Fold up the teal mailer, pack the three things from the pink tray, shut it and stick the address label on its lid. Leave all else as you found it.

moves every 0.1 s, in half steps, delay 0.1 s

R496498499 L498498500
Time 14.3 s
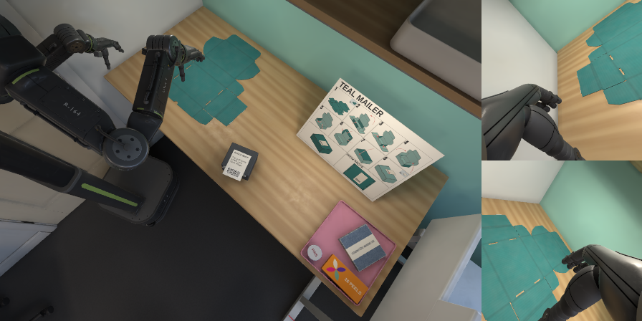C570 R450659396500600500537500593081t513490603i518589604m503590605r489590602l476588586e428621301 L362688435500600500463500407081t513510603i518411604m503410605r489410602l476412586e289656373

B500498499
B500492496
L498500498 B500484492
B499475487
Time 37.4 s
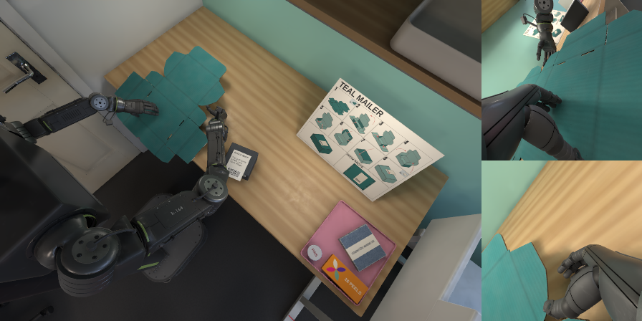C570 R465715392442523578568567530044t513511605i517568605m503568605r490568602l477570592e472659283 L388727390522594524403523500081t512511603i518411604m503409605r489410602l476412586e303673333

R444500569t500505500i500495500m500495500r500495500l500497500e432474583
R451498564500500500500e431472577 Lm500505501
R465494546503500496500t500505500i500495500m500495500r500495500l500497500 L502510500494500501500
R481492522503498492500t500504500i500495500m500495500r500495500l500497500 L504512503484500510500
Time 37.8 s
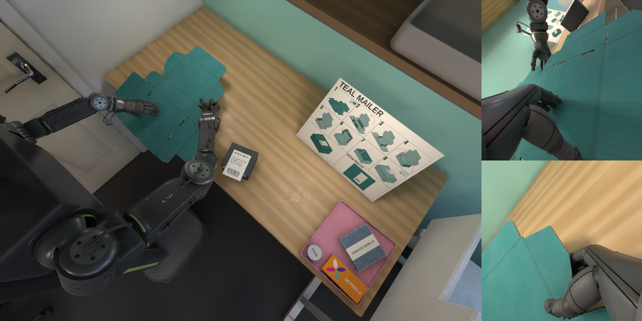C570 R457715402442523578568567531038t513514605i517564605m503564605r490565602l477567592e462656294 L388727390522594524403523500081t513511603i518411604m503410605r489410602l476412586e303673333

R484490502506494487500t500504500i501500500m500495500r500495500l500497500e501510490 L506512503477500519500t502491503
R484486488509490479500t500504500i500501500m500495500r500495500l500497500e515526468 L507514505470500526500
R480482481514488474500t500504500m500495500r500495500l500497500e515540454 L505514505468500528500
R477476477519486468500t500504500m500495500r500495500l500496500e512548445 L503514505470498526500
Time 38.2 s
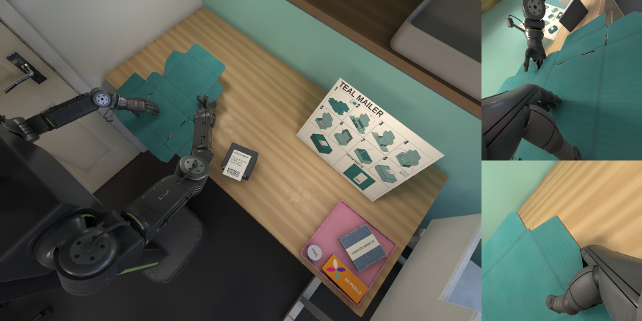C570 R453714404441525577571562535030t513518605i518563605m503559605r490559602l476564592e461657295 L388728391514598514401515498081t513511603i518411604m503410605r489410602l476412586e306672338

R474470472521486467500t500504500m500497500r500495500e509552439 L500514502479498521500m501505502
R467462465523484465500t500505500m500500499r500495500l500496500e507554434
R461460458523482463500m500500499r500495500l501495500 L498514498
R458462454526482461500t499504500r500499500l501494500 Lt501493502
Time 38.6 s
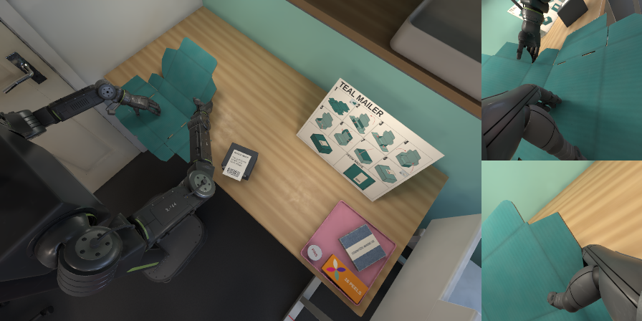C570 R449710400440528575577544546025t513523605i517564605m503558606r490554602l476560592e462665285 L388728391503600502400503496081t514509604i518411604m503410604r489410602l476412586e310672344

R455468449527480463500t499504500l500494500
R453478449527478463500t500504500r500499499l500494499 L499512496497500504500t501494501
R449486448529480466500t500505500l500494500
R447492448529482466500t500505500m500499500l500494500 Lt501495501
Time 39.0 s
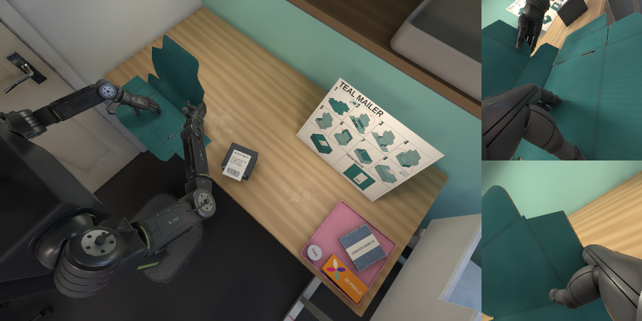C570 R442705392438530572578520559021t512528605i517563605m503559605r489555603l477553592e462673274 L389728391503600501400503496081t513509604i518411604m503410605r489410602l476412586e310672344

R445500448531486466500t500505500l501500500 Lm501506502
R443508448531492464500t500505500l500502500 Lm501505503
R448516452529496468500t500505500r500496499 L494510499t500496501
R457518464522498475500t500503498i500497499m500497499r500497499l500507500 L492506501
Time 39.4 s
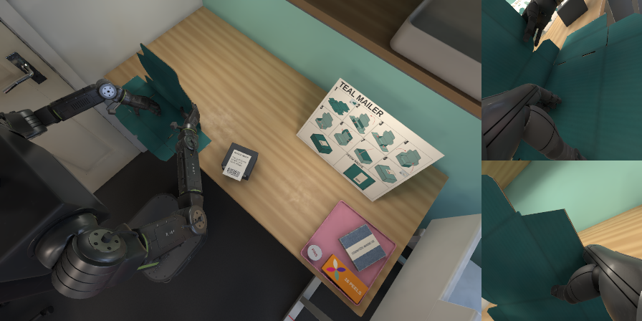C570 R435704383439530573575493566016t513533605i517563605m503560606r489558603l477550592e453682263 L389728391503600501400503496081t513509604i518411604m503411605r489410602l476412586e310672344

R471516478513498482500t501508496i500494499m500496498 L482502512m502504502
R481512489t502513493i500491498m500494498r501495498 L470496524497496504500t500499500
R489508494503498494500t502512494 L458494543499488504500e493492507
Rt501508496i500495499l500499500 L449496560499476504500t500501500m499503500
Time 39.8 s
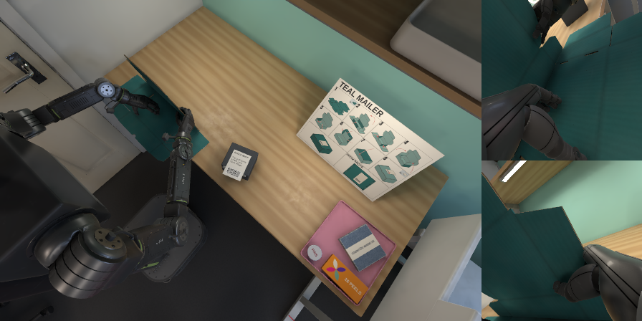C570 R430706379442530575573477565004t514542601i517558604m503557605r489556603l477557592e440687258 L387727393503600500400503496081t514506604i518411604m505412607r489410602l476412586e309671345

Rt500504498r500498499 L444496571500464502500t499504499
Ri500495499m500497499 L443498577500456502500m499500499
R499502496 L445498579500452502500t499503499m499497498
R499502496i500494499 L447500579502450502500m499496499
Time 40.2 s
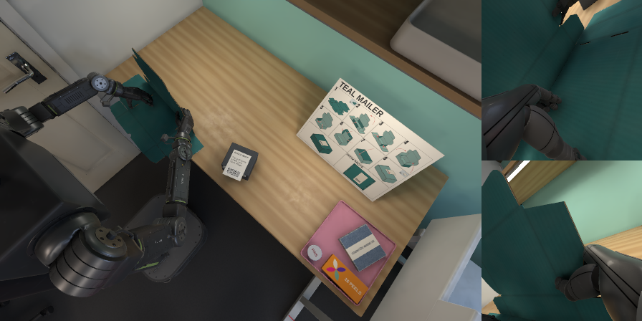C570 R429706379441530575572476565000t515545600i518558604m503555604r490553601l477556592e439687257 L378727404502600500402501479081t513509604i518411604m504415607r489410602l476412586e308670345

R499500496502498500500 L451500578502450500500t500501500m499497499
R499500496502498498500t498505498 L453500578502452500500m500498500
R499500496 L457502575502456500500
R497500495503498496500 L466508568502464500500m500499500
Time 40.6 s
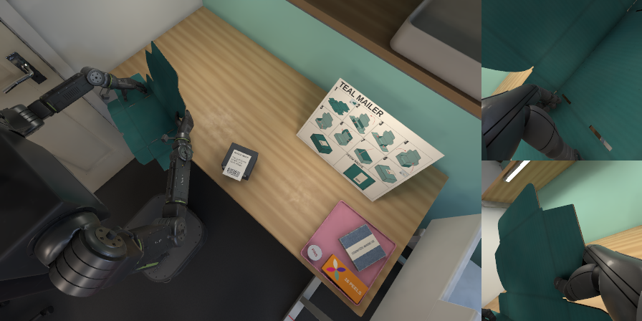C570 R429707378441530575571476566000t516544600i517558605m503553603r490553601l477556592e439687257 L369727417501600500412501453081t513511603i518411604m503411605r489410602l476412586e309669346

R493504491505496493500t497506497m500499500l500499500 L476512555502474500500
R486512482510494485500 L484516540502482502500
R479522475513492476500i500493498 L490516525m498502500
R472530470519490468500 L494516511
